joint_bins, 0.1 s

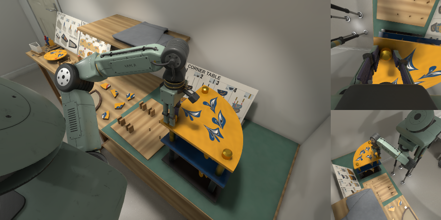R joints -47 124 55 109 -135 -106 -159, 532 -139 1120, 0 0 -100, 98 -18 0, 37. Torso joints 611. Base. Camera 116 -299 1604, 64 29 -71, 41 -91 0

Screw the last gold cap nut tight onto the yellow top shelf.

128 128 128 128 128 128 127 0 128 128 128 128
